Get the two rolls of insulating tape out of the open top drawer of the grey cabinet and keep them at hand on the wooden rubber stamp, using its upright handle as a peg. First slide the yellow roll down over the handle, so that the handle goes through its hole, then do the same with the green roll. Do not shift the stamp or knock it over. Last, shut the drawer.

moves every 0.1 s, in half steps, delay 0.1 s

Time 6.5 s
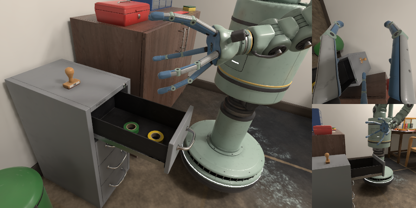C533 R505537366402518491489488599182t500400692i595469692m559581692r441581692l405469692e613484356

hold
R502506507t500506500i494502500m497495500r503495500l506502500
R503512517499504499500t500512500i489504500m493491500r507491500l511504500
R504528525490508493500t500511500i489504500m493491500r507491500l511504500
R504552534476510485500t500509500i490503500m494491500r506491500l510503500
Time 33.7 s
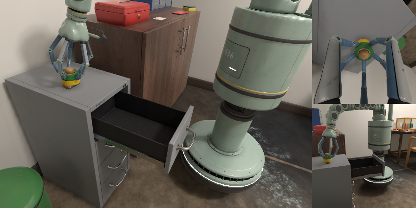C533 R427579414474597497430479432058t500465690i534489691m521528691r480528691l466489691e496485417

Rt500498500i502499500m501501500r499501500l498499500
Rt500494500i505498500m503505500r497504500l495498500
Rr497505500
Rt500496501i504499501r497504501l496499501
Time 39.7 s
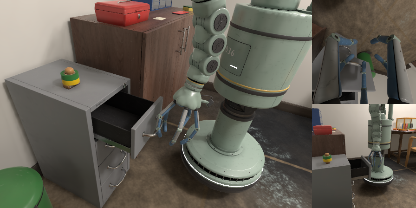C533 R522618380475595483436471429074t500457691i541487692m525535691r475535692l462488691e528493390

R397500545505502510500
R398500544505502510500l491497501
R408498540503500508500
R422498533504500507500
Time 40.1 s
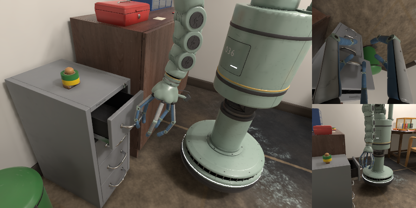C533 R502619390469594486437469429074t500457691i541487692m525535691r475535692l459487692e519492401

R444500524503500506500l494498500
R461500515502500504500l495498500
R475500512l497499500
R485502510501500501500l501500500
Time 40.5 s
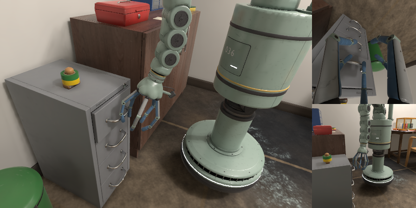C533 R488618396465593488438467429074t500457691i541487692m525535691r475535692l453485692e514492407

R487502507l506502500
R489500506501500501500
R490500502l504501500
hold
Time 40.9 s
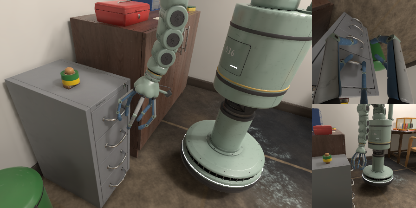C533 R486618398465593489438468429074t500457691i541487692m525535691r475535692l459487692e513493408

R496500499
Rr499501500
Rl498499500
R500498497
R508498494r499502500l497499500
R526494486497500500500
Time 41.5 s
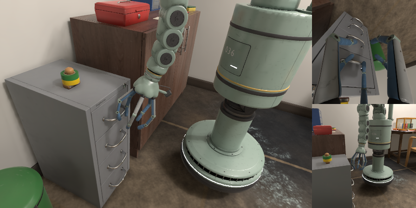C533 R485618397464593489438467429074t500457691i541487692m525535691r475535692l460487691e513493408

R547486479496498499500
R563472474496498499500t500494500i506498500m503504500r497504500l495498500
R563454471496498499500t500489500i511496500m506509500r494508500l490497500
R559442473t500484500i516495500m509513500r491512500l485495500
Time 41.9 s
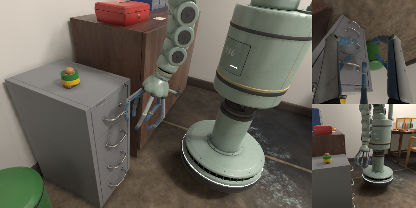C533 R495614393464592486439466429080t500454691i543486692m527537691r473537692l456486691e517490405

R546440477497500497500t500487500i513496500m508511500r492511500l488496500
R531448485497500497500
R522466491497500497500l497499500
R511480494
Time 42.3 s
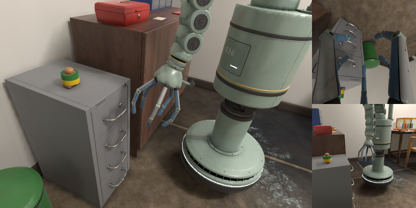C533 R504602389466593484438465429110t500439691i558481692m536549691r464549692l443481692e522479401

R503492497
hold
hold
hold
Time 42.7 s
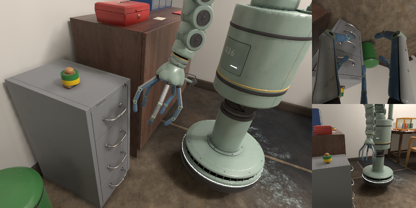C533 R505601388466593484438465430110t500439691i558481692m536549691r464550692l442481692e523476401

hold
hold
hold
hold
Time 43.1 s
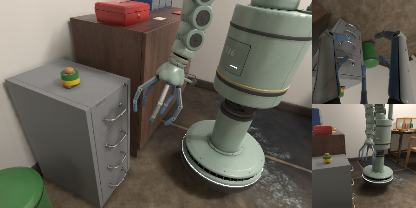C533 R505601388466593484438465430110t500439691i558481692m536549691r464550692l442481692e523476401

hold
hold
hold
hold
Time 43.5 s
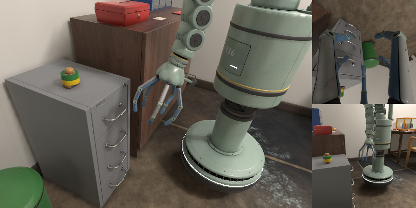C533 R505601388466593484438465430110t500439691i558481692m536549691r464550692l442481692e523476401

done
